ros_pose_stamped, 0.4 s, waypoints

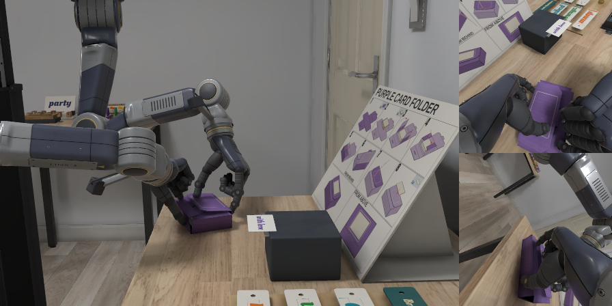R 406 50 40, 20 46 -86, -58 77 28, 49, tips 16 3 124, 15 90 125, 7 44 74, -10 40 66, -21 38 59. L 462 98 46, -25 -41 -88, -97 6 25, 49, tips 15 -3 124, 15 -90 125, 6 -44 74, -10 -40 66, -21 -39 60. Base. Camera 936 -733 363, -46 86 -22, 89 46 -2
right_pose: {position: {x: 0.4062, y: 0.0496, z: 0.0400}, orientation: {x: -0.275, y: 0.926, z: 0.199, w: 0.167}}
right_gripper: {position: 0.0488}
right_thumb: {thumb_x: 0.0163, thumb_y: 0.0030, thumb_z: 0.1243}
right_index: {index_x: 0.0148, index_y: 0.0899, index_z: 0.1255}
right_middle: {middle_x: 0.0066, middle_y: 0.0437, middle_z: 0.0743}
right_ring: {ring_x: -0.0096, ring_y: 0.0404, ring_z: 0.0656}
right_little: {little_x: -0.0214, little_y: 0.0385, little_z: 0.0594}
left_pose: {position: {x: 0.4617, y: 0.0977, z: 0.0458}, orientation: {x: 0.682, y: -0.689, z: 0.058, w: 0.239}}
left_gripper: {position: 0.0487}
left_thumb: {thumb_x: 0.0149, thumb_y: -0.0031, thumb_z: 0.1243}
left_index: {index_x: 0.0155, index_y: -0.0899, index_z: 0.1252}
left_middle: {middle_x: 0.0063, middle_y: -0.0435, middle_z: 0.0743}
left_ring: {ring_x: -0.0098, ring_y: -0.0403, ring_z: 0.0661}
left_little: {little_x: -0.0215, little_y: -0.0391, little_z: 0.0597}
base: {forward: 0.0000, left: 0.0000, turn_left: 0.000}

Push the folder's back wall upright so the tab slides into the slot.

right_pose: {position: {x: 0.4072, y: 0.0518, z: 0.0450}, orientation: {x: -0.288, y: 0.926, z: 0.163, w: 0.181}}
right_gripper: {position: 0.0474}
right_thumb: {thumb_x: 0.0142, thumb_y: 0.0040, thumb_z: 0.1243}
right_index: {index_x: 0.0152, index_y: 0.0904, index_z: 0.1247}
right_middle: {middle_x: 0.0066, middle_y: 0.0438, middle_z: 0.0745}
right_ring: {ring_x: -0.0096, ring_y: 0.0404, ring_z: 0.0650}
right_little: {little_x: -0.0212, little_y: 0.0385, little_z: 0.0594}
left_pose: {position: {x: 0.4612, y: 0.0969, z: 0.0441}, orientation: {x: 0.683, y: -0.691, z: 0.074, w: 0.224}}
left_gripper: {position: 0.0470}
left_thumb: {thumb_x: 0.0149, thumb_y: -0.0038, thumb_z: 0.1244}
left_index: {index_x: 0.0151, index_y: -0.0887, index_z: 0.1255}
left_middle: {middle_x: 0.0063, middle_y: -0.0435, middle_z: 0.0746}
left_ring: {ring_x: -0.0098, ring_y: -0.0403, ring_z: 0.0662}
left_little: {little_x: -0.0213, little_y: -0.0391, little_z: 0.0597}
base: {forward: 0.0001, left: 0.0000, turn_left: 0.000}
